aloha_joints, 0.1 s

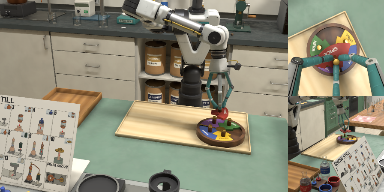R joints 122 17 -113 95 -77 65 -40, 554 69 896, 20 9 -97, 41 -91 0, 14, tips 0 -14 199, 11 6 200, -12 7 199. Torso joints 247. Camera 1766 -174 1516, -90 -5 -43, -6 100 1
[2.135, 0.302, -1.975, 1.664, -1.351, 1.135, -0.704, 0.08, 0.000, -0.014, 0.199, 0.011, 0.006, 0.200, -0.012, 0.007, 0.199, 0.247]

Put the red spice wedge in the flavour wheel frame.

[2.100, 0.140, -1.987, 1.481, -1.343, 1.139, -0.474, 0.00, 0.000, -0.010, 0.198, 0.006, 0.004, 0.198, -0.007, 0.003, 0.197, 0.247]
